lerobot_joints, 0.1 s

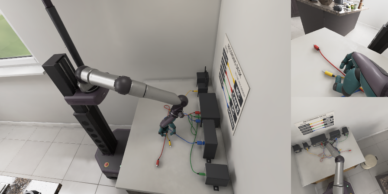R joints 25 87 42 48 107 -97 10, 590 -214 39, 11 -41 -91, -97 -25 0, 12, tips 17 28 106, 17 66 108, 6 43 74, -10 40 66, -22 39 59. Torso joints 808. Base. Camera 694 -759 911, -24 70 -68, 97 16 -18
{"j1.pos": 24.6, "j2.pos": 86.6, "j3.pos": 41.7, "j4.pos": 48.4, "j5.pos": 107.1, "j6.pos": -96.7, "j7.pos": 10.2, "grip.pos": 12, "thumb_x.pos": 17.1, "thumb_y.pos": 28.0, "thumb_z.pos": 106.2, "index_x.pos": 17.3, "index_y.pos": 66.1, "index_z.pos": 108.0, "middle_x.pos": 6.5, "middle_y.pos": 43.4, "middle_z.pos": 74.1, "ring_x.pos": -10.0, "ring_y.pos": 40.1, "ring_z.pos": 66.1, "little_x.pos": -21.5, "little_y.pos": 38.8, "little_z.pos": 59.3, "t1.pos": 808.2, "forward.pos": 0.0, "left.pos": 0.0, "turn_left.pos": 0.0}

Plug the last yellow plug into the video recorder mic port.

{"j1.pos": 24.7, "j2.pos": 87.1, "j3.pos": 41.6, "j4.pos": 47.6, "j5.pos": 106.9, "j6.pos": -96.5, "j7.pos": 9.6, "grip.pos": 12, "thumb_x.pos": 17.0, "thumb_y.pos": 27.1, "thumb_z.pos": 106.9, "index_x.pos": 17.0, "index_y.pos": 66.5, "index_z.pos": 108.1, "middle_x.pos": 6.5, "middle_y.pos": 43.5, "middle_z.pos": 73.7, "ring_x.pos": -10.0, "ring_y.pos": 40.2, "ring_z.pos": 65.3, "little_x.pos": -21.3, "little_y.pos": 38.7, "little_z.pos": 59.3, "t1.pos": 808.2, "forward.pos": 0.1, "left.pos": 0.0, "turn_left.pos": 0.0}
